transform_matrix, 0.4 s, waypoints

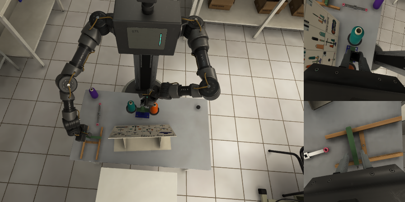R 582 -396 48, 1 24 -97, 100 -6 0, 34. L 379 -18 221, -3 -48 -88, -100 6 0, 23. Base. Camera 871 -4 1388, -40 4 -92, -1 100 5
right matrix: 0.057 0.998 0.013 0.582 0.969 -0.058 0.241 -0.396 0.242 -0.002 -0.970 0.048; gripper: 0.034
left matrix: -0.053 -0.998 -0.032 0.379 -0.874 0.062 -0.481 -0.018 0.482 0.002 -0.876 0.221; gripper: 0.023
base: 0.000 0.000 0.000

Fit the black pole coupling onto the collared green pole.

right matrix: 0.064 0.998 0.016 0.581 0.969 -0.066 0.240 -0.394 0.241 0.000 -0.971 0.024
left matrix: -0.050 -0.998 -0.037 0.379 -0.871 0.062 -0.487 -0.016 0.489 0.007 -0.872 0.207; gripper: 0.014
base: 0.000 0.000 -0.001
